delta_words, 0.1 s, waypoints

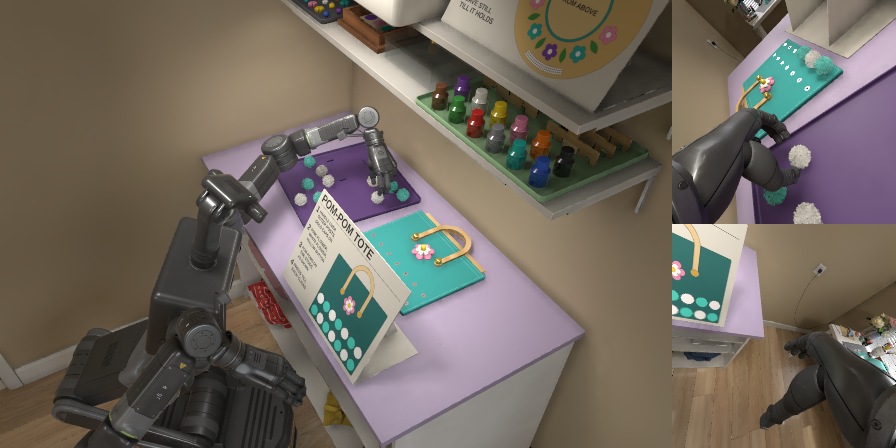R -156 1016 620, 0 100 0, 100 0 -6, 96, tips 15 -12 123, 21 106 124, 4 106 125, -13 107 122, -28 104 102. L 105 1188 1452, 0 100 0, -40 0 92, 44, tips 15 -17 124, 24 -76 125, 7 -76 125, -10 -41 66, -21 -39 60. Base. Camera 2060, -2 68 73, 100 3 0

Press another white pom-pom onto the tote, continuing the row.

R right 0 tipaway 0 L left 1 cw 1 open 1t500500500i500500500m500500500l499500500 B500500500
